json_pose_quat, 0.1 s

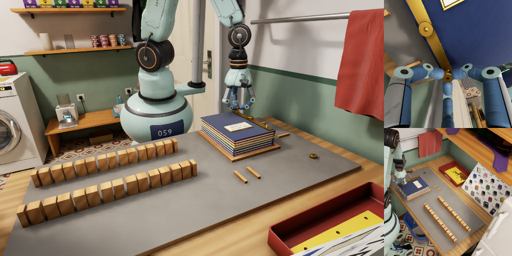R 224 220 88, 0 0 -100, -79 -62 0, 15, tips 0 -16 132, 13 7 132, -13 7 131. Base. Camera 884 -243 363, -84 36 -40, 41 91 -4
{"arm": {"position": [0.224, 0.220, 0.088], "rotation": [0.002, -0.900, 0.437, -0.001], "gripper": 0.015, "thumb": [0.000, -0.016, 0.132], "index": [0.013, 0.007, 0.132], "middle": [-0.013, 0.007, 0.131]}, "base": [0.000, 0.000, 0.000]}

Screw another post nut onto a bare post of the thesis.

{"arm": {"position": [0.224, 0.220, 0.084], "gripper": 0.000, "thumb": [0.000, -0.013, 0.130], "index": [0.007, 0.004, 0.128], "middle": [-0.008, 0.004, 0.128]}}
